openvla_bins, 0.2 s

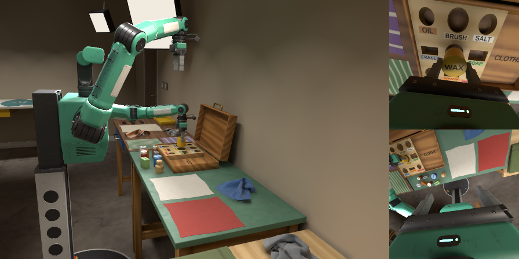R -81 -308 1446, -3 97 23, 29 23 -93, 110. L -91 64 2000, -5 97 23, 29 24 -93, 58. Base. Camera 648, 3 -97 -24

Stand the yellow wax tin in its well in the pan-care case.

128 128 128 128 128 128 255 128 133 130 128 128 128 123 128 128 128
